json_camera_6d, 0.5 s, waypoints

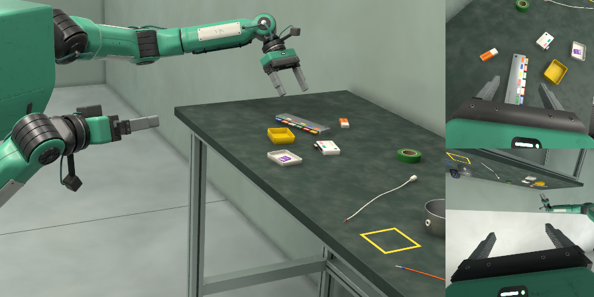R -173 -49 1423, 69 -16 70, -71 1 70, 110. L 207 -175 2190, 39 90 -17, -74 20 -64, 86. Camera 1553, 3 -94 -35
{"right": {"position": [-0.173, -0.049, 1.423], "rotation": [0.125, 0.987, 0.105, -0.711, 0.015, 0.703], "gripper": 0.110}, "left": {"position": [0.207, -0.175, 2.190], "rotation": [0.542, -0.377, -0.751, -0.743, 0.204, -0.638], "gripper": 0.086}}

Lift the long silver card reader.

{"right": {"position": [-0.174, -0.049, 1.422], "rotation": [0.127, 0.986, 0.105, -0.710, 0.016, 0.704], "gripper": 0.110}, "left": {"position": [0.207, -0.167, 2.193], "rotation": [0.542, -0.376, -0.751, -0.740, 0.211, -0.639], "gripper": 0.086}}
